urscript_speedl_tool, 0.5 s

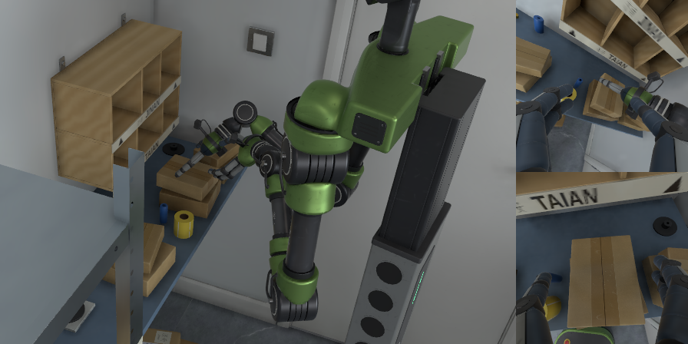R -84 1168 1688, -58 78 24, 36 -1 93, 126, tips 0 -81 141, 12 78 143, -12 78 143. L 6 1040 1527, -71 57 41, 15 -44 88, 82, tips 0 50 146, 12 -49 147, -12 -49 147. Base. Camera 1320, 6 57 82, 99 -11 0

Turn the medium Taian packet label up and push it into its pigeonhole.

speedl(in_tool([-0.027, -0.001, 0.091, -0.01, 0.00, 0.01]), a=5) # right
rq_move(0) # right
set_thumb([0.000, 0.002, -0.001]) # right
set_index([0.000, 0.002, 0.000]) # right
set_middle([0.000, 0.002, 0.000]) # right
speedl(in_tool([-0.001, -0.001, 0.002, 0.00, 0.00, 0.00]), a=5) # left
rq_move(90) # left
set_thumb([0.000, 0.000, 0.000]) # left
set_index([0.000, 0.000, 0.000]) # left
set_middle([0.000, 0.000, 0.000]) # left
set_base([0.000, 0.000, 0.000])
